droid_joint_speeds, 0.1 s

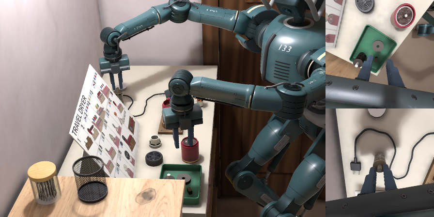R joints 109 33 -123 51 -64 84 114, 604 -339 93, -1 -1 -100, -98 20 0, 17. L joints 104 31 -94 70 -79 96 -62, 562 193 150, 1 -1 -100, -98 20 -1, 31. Torso joints 278. Base. Camera 1054 1365 1077, -29 -79 -53, -92 39 -7

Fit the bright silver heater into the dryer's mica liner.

[-0.01, 0.00, 0.00, 0.01, 0.00, -0.01, 0.00, 0.85, 0.00, 0.00, 0.00, 0.00, 0.00, 0.00, 0.00, 0.72, 0.000, 0.000, 0.000, 0.00]
